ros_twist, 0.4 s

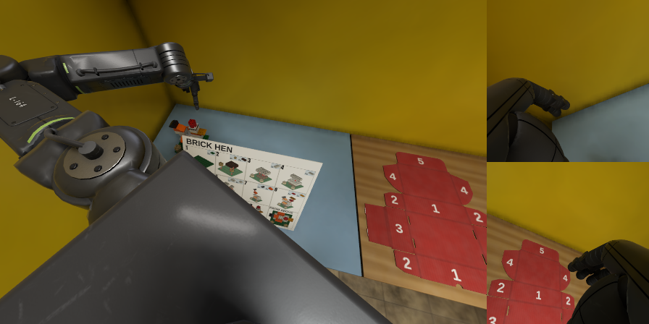R 461 -332 1290, 0 0 -100, 100 0 0, 81, tips 13 -10 103, 18 89 104, 3 90 105, -11 90 102, -24 88 86. L 367 488 1103, 0 -1 -100, -65 -76 1, 81, tips 13 11 103, 20 -88 105, 6 -89 106, -9 -34 55, -18 -33 50. Base. Head 40 61. Camera 102 43 1519, 36 31 -88, 65 -76 0

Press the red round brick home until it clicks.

finished: true
